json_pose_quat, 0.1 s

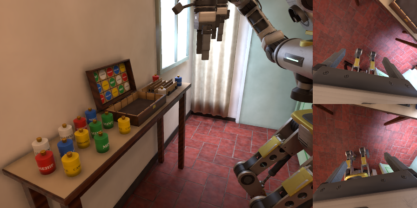R 348 -204 361, 0 0 -100, 0 -100 0, 110. L 457 94 337, 0 0 -100, 0 -100 0, 110. Base. Camera 564 758 436, 7 -92 -39, -100 -6 -3
{"right": {"position": [0.348, -0.204, 0.361], "rotation": [0.000, 1.000, 0.000, 0.000], "gripper": 0.110}, "left": {"position": [0.457, 0.094, 0.337], "rotation": [0.000, 1.000, 0.000, 0.000], "gripper": 0.110}, "base": [0.000, 0.000, 0.000]}

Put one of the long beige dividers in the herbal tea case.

{"left": {"position": [0.457, 0.094, 0.338]}}
